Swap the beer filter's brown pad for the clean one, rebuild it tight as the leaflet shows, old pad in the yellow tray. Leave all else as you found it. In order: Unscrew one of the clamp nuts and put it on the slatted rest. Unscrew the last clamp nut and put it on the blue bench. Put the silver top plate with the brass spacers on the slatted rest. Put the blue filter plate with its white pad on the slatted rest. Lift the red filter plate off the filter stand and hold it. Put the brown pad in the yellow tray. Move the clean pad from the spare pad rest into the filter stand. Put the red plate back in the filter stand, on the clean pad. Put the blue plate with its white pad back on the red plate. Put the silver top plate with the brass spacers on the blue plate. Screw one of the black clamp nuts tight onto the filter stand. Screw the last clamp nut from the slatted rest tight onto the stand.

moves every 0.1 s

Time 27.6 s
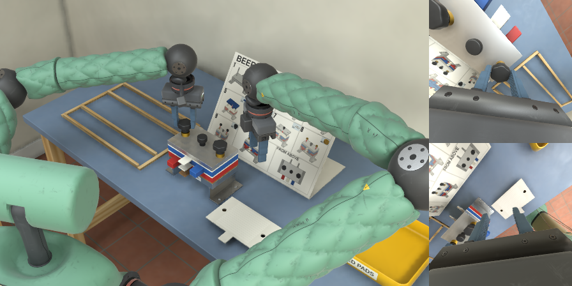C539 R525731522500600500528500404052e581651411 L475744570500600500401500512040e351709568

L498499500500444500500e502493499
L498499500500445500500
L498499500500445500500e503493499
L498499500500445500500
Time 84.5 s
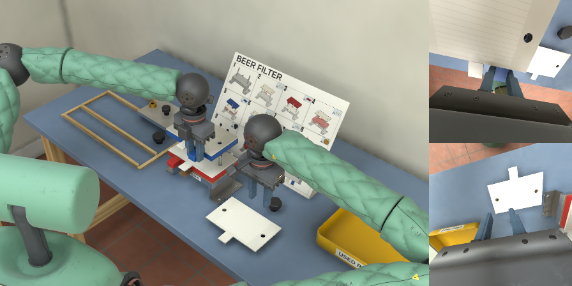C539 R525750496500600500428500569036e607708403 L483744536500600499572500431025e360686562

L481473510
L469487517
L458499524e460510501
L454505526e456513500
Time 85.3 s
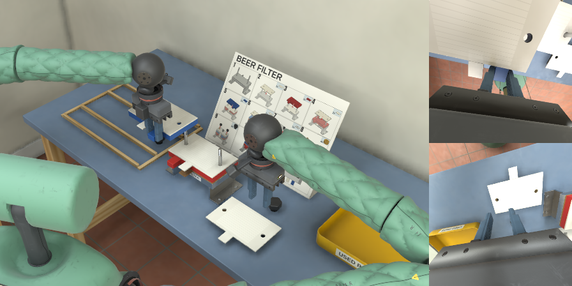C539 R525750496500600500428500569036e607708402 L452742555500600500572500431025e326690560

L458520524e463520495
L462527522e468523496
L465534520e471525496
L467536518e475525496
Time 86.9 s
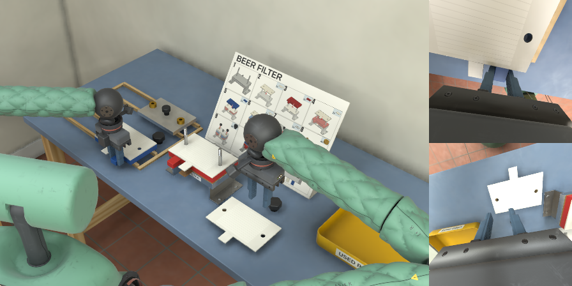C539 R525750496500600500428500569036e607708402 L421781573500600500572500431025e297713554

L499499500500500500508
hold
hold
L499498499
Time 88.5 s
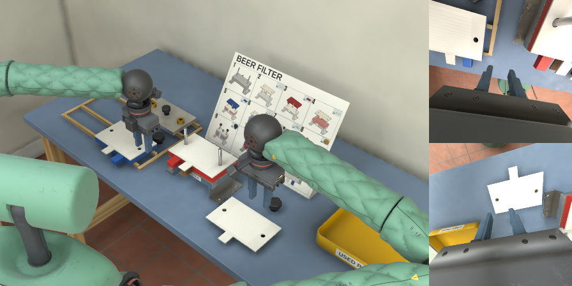C539 R525750497500600500428500569036e607709402 L447758562499600500572500431033e321699561

L543485479
L540488481
L531500485
L520514490e525506506
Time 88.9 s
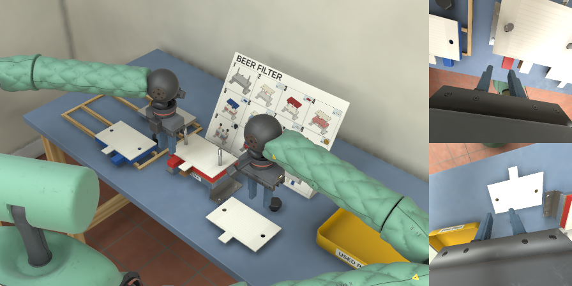C539 R525750496500600500428500569036e607708403 L464754554499600500572501431033e338696564

L510524494e516510505
L502525498
L499520499
L498512500
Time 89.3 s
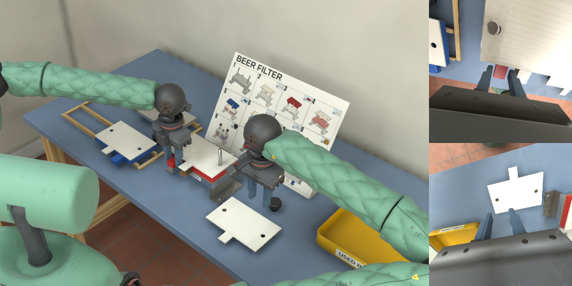C539 R525750497500600500428500569036e607708403 L467765552499600500572500431033e342699565

hold
L499500499
hold
hold
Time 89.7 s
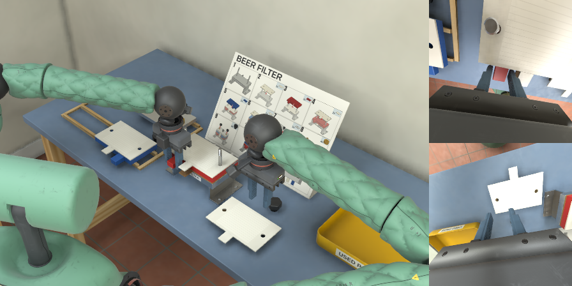C539 R525750496500600500428500569036e607708402 L467766552499600500572500431033e342700566

L499499500500500499480
hold
hold
hold
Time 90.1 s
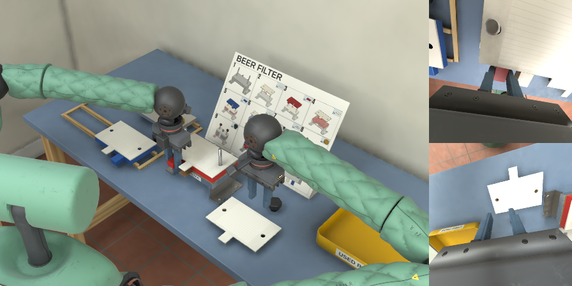C539 R525750496500600500428500569036e607708403 L467766552500600500572500431025e341700566

L499497499
L499490499
L499481499
L499468499
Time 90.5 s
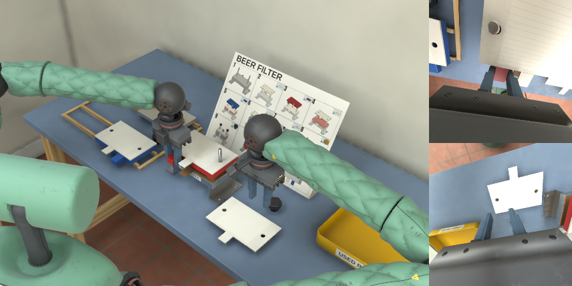C539 R525750497500600500428500569036e607708403 L467763552500600499572500431025e341699565

R498498500 L498458499e502481495
R492499505 L499453500
R485501512 L498453501
R474503524e493486541 L490461508
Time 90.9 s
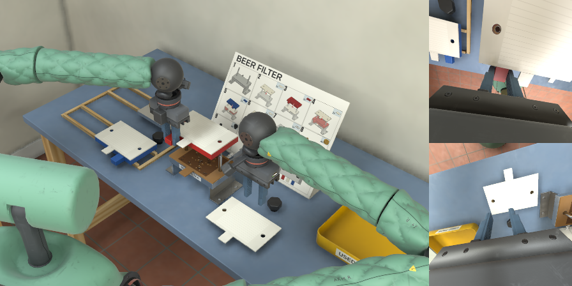C539 R522750499500600500428500569036e606707407 L466745552500600500572500431025e340690563

R465504533 L481470517
R458504538 L469483527
R458505538e482488562 L462494534e469508496
R458504538e479488560 L458499538e466510495
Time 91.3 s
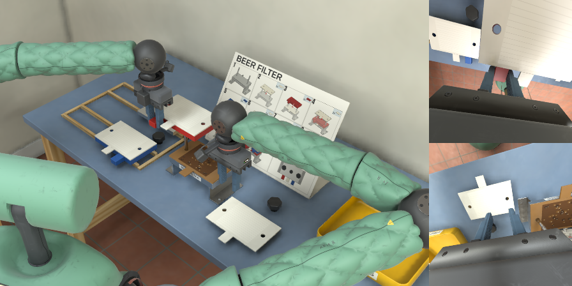C539 R504753517500600499428501569036e600699432 L453738566500600499572499431025e329690560

R459504538e476490559 L458498538501500500500e467512495
R459505538e474493558 L458499537e469513495
R459505539e471496557 L458500538e470513495
R460504537e470497554 L459500537e473513494
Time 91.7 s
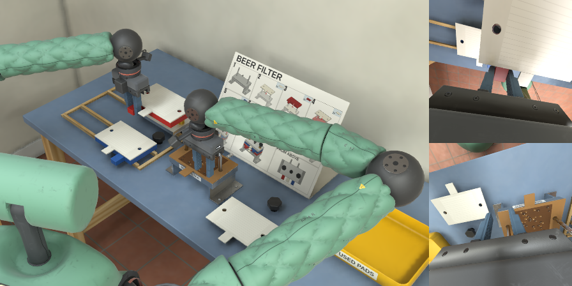C539 R487755534500600499428501569036e589695455 L435738582499600499572500431025e314694557

R461506536e469500551 L460499536e476512494
R470515527e477507539 L471499526e485509496
R480523518e485514529 L481498517
R492524508e493514517 L493498507
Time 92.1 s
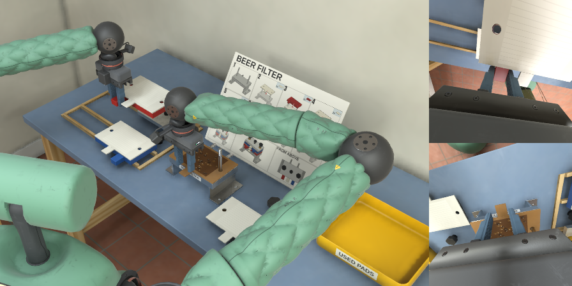C539 R475763545500600499428501569036e579696472 L424739593500600499572500431025e305697554

R498520501
R501510498
hold
R500499499
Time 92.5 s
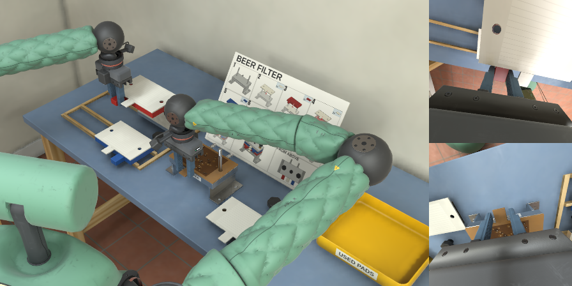C539 R475767545500600499428501569036e578698474 L424739593499600500572500431025e304697554

hold
L500498499
hold
R502499498 L501497498
R503499498 L503497498
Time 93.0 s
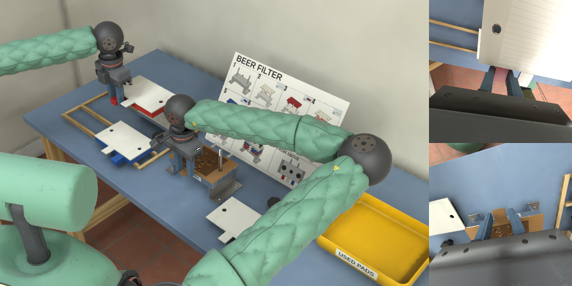C539 R475768545500600500428501569036e579698474 L424739593499600500572500431025e304697554

hold
hold
hold
R500498499500500500478
hold
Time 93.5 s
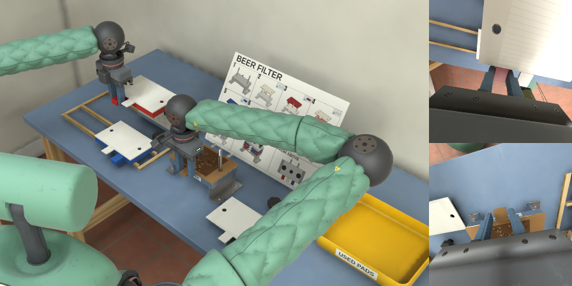C539 R476768545500600499428501569036e579698474 L424738593499600500572500431025e305697554

hold
hold
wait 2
R501497498
R501490498
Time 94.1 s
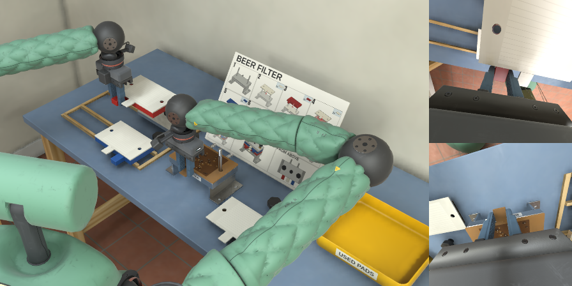C539 R476767544500600499427501569025e579698474 L424739593499600500572500431025e305697554

R500479499
R500466499
R500456499e497482496
R500452499e496480496
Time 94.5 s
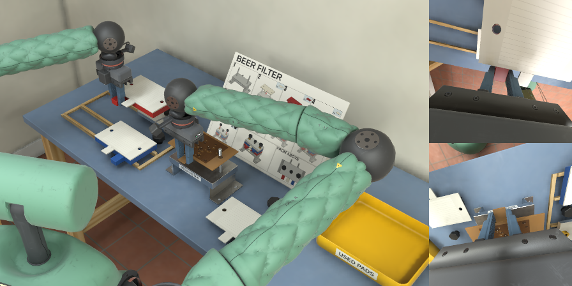C539 R476753544500600500428500569025e578693472 L424738593499600500572500431025e305697554

R503453498e497483495
R511461493e503489489
R521473488e512497481
R534488481e521506472
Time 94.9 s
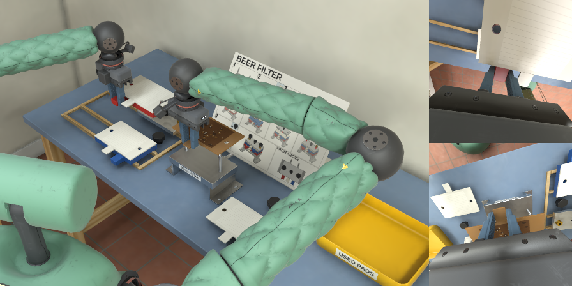C539 R480739542500600500428500569025e580686465 L424739593499600500572500431025e305697554

R545500475e528514463
R548506472e530519459
R548506472e528520457
R548506473500500500500e525519456
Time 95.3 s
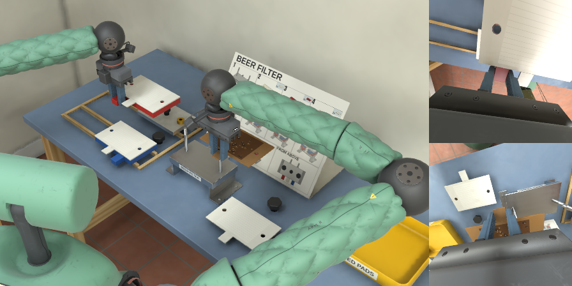C539 R502741530500600500428500569025e593692446 L424738593499600500572500431025e305697554

R547506474e523521456
R546507474e520520456
R547509473499500500500e518521455
R548509473e516523455
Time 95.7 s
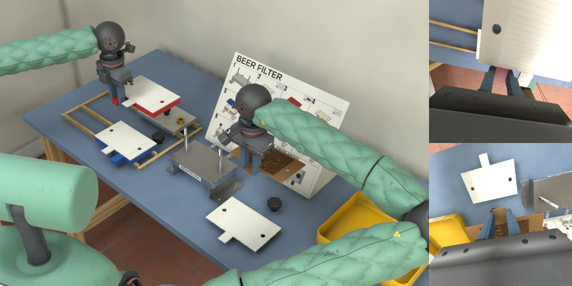C539 R520744520499600500428500569025e602700424 L424738593499600500572500431025e305697554

R546510474e513521456
R546510474
R547510473
R545510474
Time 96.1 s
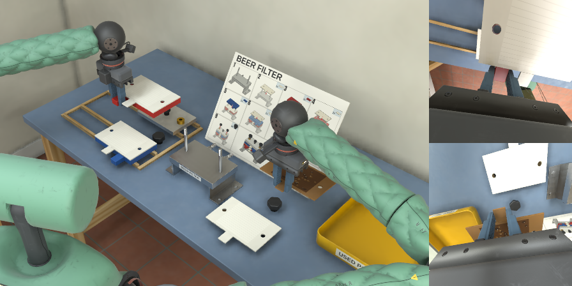C539 R543750508499600499428500569025e607710403 L425738593499600500572500431025e305697554

R545510474
R546510474e501518460
R547510474e500517458
R545509474
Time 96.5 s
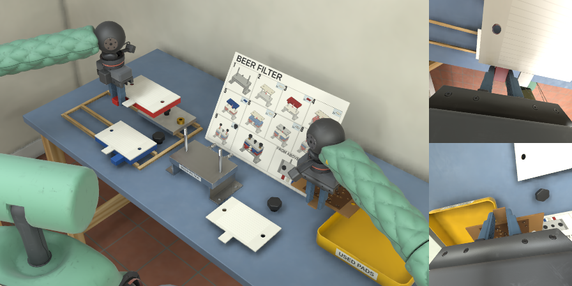C539 R563755497499600499428499569025e608719382 L425738593499600500572500431025e305697554

R545510474499500500500
R547511473
R546510474
R544509475
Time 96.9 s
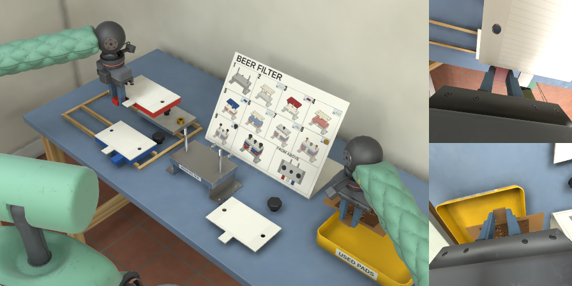C539 R583760485498600499427500569025e605727366 L425738593499600500572500431025e305697554

R541509477
R530506482
R519503488
R509500495
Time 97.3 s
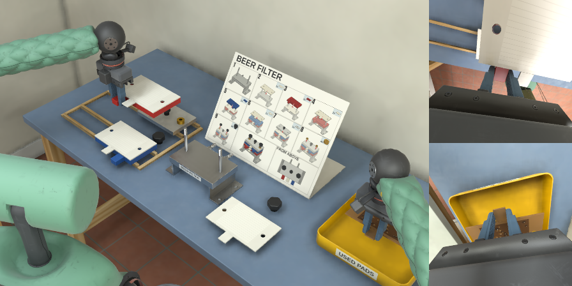C539 R595763479498600498428500569025e603731356 L425738593499600500572500431025e305697554

hold
hold
R498498499
hold
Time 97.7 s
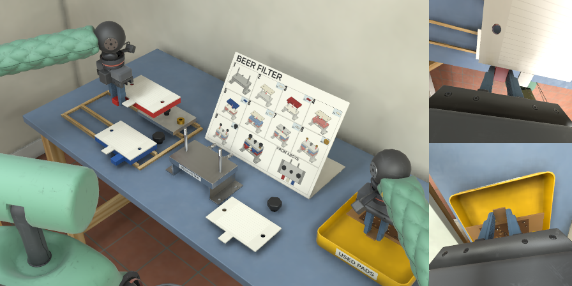C539 R595763479499600498428500569025e603731356 L425738593499600500572500431025e305697554

hold
R498498500
R496498500
hold
R498497500
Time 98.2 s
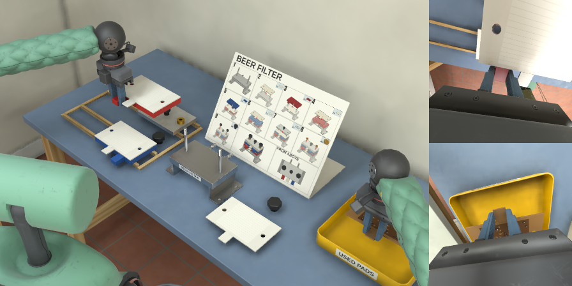C539 R594763479499600498428500569025e603731356 L425738593499600500572500431025e305697554

hold
hold
R499505501502500499500
R499514502503499498500
